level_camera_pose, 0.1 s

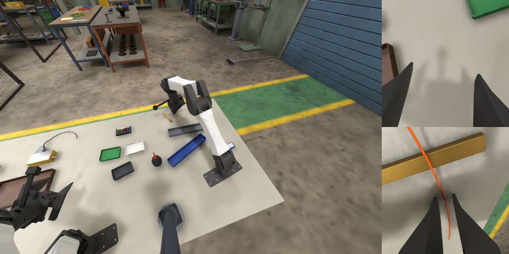R -123 627 673, 14 96 24, -54 -12 83, 18. L -506 522 169, -19 71 68, 92 38 -14, 75. Camera 642, 0 76 65, 100 0 0
R469657418514596524446488583018 L374631292481571568592538486075

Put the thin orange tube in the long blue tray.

R469657418514596523446488583012
